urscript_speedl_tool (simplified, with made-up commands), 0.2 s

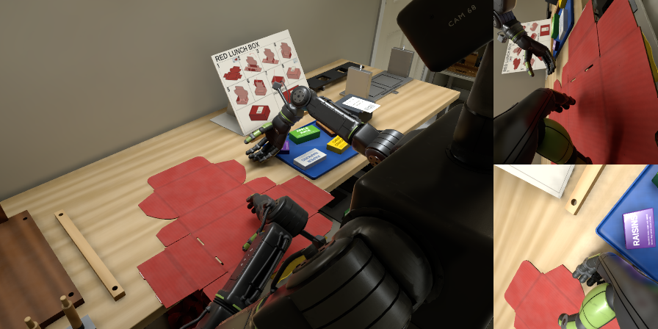R -7 613 956, -84 30 -46, 8 89 45, 60, tips 15 9 125, 21 84 126, 4 84 125, -12 85 122, -28 87 109. L -1 654 646, -54 82 18, -27 4 -96, 96, tips 15 12 123, 21 -106 124, 4 -106 125, -13 -107 122, -28 -104 102. Base. Camera 1482, -1 58 82, 100 3 0

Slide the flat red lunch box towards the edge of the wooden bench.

right: speedl(in_tool([-0.017, 0.043, 0.019, 0.00, 0.00, 0.00]), a=5)
right: rq_move(93)
right: set_thumb([0.000, 0.000, 0.000])
right: set_index([0.000, 0.000, 0.000])
right: set_middle([0.000, 0.000, 0.000])
right: set_ring([0.000, 0.000, 0.000])
right: set_little([0.000, 0.000, 0.000])
left: speedl(in_tool([0.027, 0.008, 0.035, 0.03, -0.07, -0.02]), a=5)
left: rq_move(0)
left: set_thumb([0.000, 0.000, 0.000])
left: set_index([0.000, 0.000, 0.000])
left: set_middle([0.000, 0.000, 0.000])
left: set_ring([0.000, 0.000, 0.000])
left: set_little([0.000, 0.000, 0.000])
set_base([0.000, 0.000, 0.00])
